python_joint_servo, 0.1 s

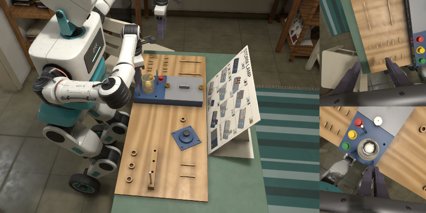R joints 109 15 -86 112 -71 91 -112, 319 0 153, 1 1 -100, 49 -87 0, 6. L joints 132 69 -110 115 111 -101 45, 371 330 188, 0 0 -100, 0 -100 0, 71. Torso joints 255. Base. Camera 604 -866 1049, -13 63 -77, 98 19 -2
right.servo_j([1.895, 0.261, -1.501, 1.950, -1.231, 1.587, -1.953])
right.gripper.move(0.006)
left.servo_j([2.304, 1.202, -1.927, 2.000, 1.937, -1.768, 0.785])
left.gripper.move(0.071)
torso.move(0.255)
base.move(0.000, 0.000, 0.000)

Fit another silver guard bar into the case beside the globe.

right.servo_j([1.888, 0.262, -1.507, 1.955, -1.240, 1.580, -1.950])
right.gripper.move(0.000)
